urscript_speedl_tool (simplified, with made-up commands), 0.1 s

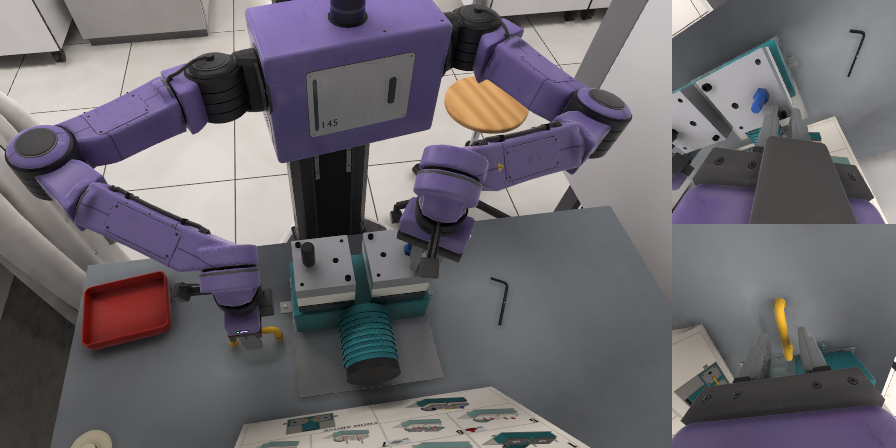R -148 747 312, 0 100 0, -13 0 99, 39. L 137 636 376, 0 100 0, 90 0 -44, 19. Base. Camera 807, -1 81 58, 100 1 0

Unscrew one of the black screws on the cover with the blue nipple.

right: speedl(in_tool([0.000, 0.000, 0.000, 0.00, 0.00, 0.00]), a=5)
right: rq_move(148)
left: speedl(in_tool([0.000, 0.000, 0.000, 0.01, 0.00, 0.27]), a=5)
left: rq_move(205)
set_base([0.000, 0.000, 0.00])
